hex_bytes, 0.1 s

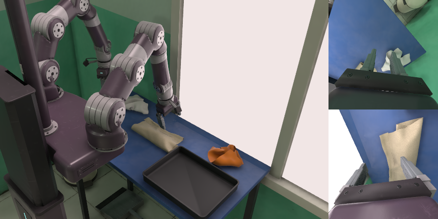R 42 943 1263, 17 96 20, -68 26 -69, 94. L -271 889 1448, 0 100 0, 22 0 98, 41. Base. Camera 1041, 1 58 82, 100 -1 0

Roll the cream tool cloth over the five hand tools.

7D586280279A8327EA000800800800800800800911800800800
